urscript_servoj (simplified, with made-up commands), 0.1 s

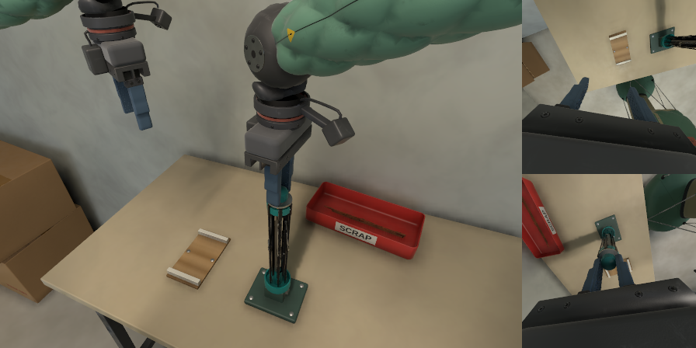R joints 140 17 -123 113 -47 64 157, 601 61 1024, 0 0 -100, -100 -8 0, 24. L joints 130 65 -103 123 117 -101 40, 561 323 1101, 0 0 -100, -32 -95 0, 70. Torso joints 487. Camera 295 -122 1322, 65 46 -60, 57 -82 -2
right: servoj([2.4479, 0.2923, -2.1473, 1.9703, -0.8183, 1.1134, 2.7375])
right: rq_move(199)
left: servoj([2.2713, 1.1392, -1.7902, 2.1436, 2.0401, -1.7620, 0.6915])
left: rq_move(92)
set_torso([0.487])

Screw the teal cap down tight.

right: servoj([2.4290, 0.3032, -2.1280, 1.9674, -0.8364, 1.1320, 2.6523])
right: rq_move(255)
